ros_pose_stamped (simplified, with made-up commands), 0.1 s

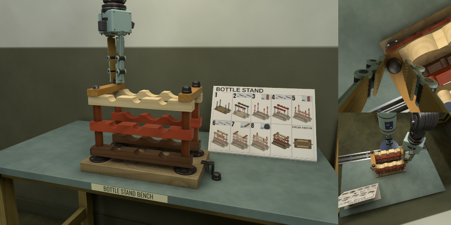R 824 46 319, 0 0 -100, -57 -82 0, 39. Base. Camera -90 -447 412, 93 28 -23, 29 -96 0
pose: {position: {x: 0.8245, y: 0.0458, z: 0.3193}, orientation: {x: 0.954, y: -0.301, z: -0.002, w: 0.000}}
gripper: {position: 0.0387}
base: {forward: 0.0000, left: 0.0000, turn_left: 0.000}

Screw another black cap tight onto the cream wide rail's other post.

pose: {position: {x: 0.8249, y: 0.0467, z: 0.3193}, orientation: {x: 0.991, y: -0.131, z: -0.001, w: 0.001}}
base: {forward: 0.0001, left: 0.0002, turn_left: 0.000}
